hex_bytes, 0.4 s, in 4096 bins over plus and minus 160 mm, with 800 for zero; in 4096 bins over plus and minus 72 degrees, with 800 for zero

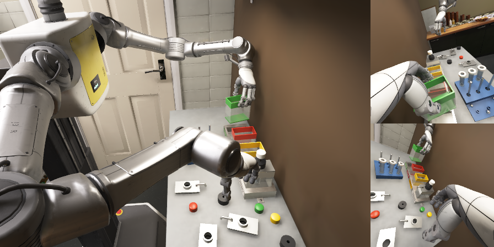R 104 516 430, 0 100 0, 68 0 73, 69, tips 12 8 134, 25 94 136, 7 93 135, -11 94 131. L 207 538 937, -30 95 -9, -28 1 96, 53, tips 13 -15 134, 25 -84 135, 7 -85 136, -11 -85 131. Base. Camera 1615, -4 57 82, 100 7 0

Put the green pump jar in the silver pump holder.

8078027FC80080080055480080080080080080080080080080080080079B8558198877F965BA22800800800800800800800800800800800800800800800
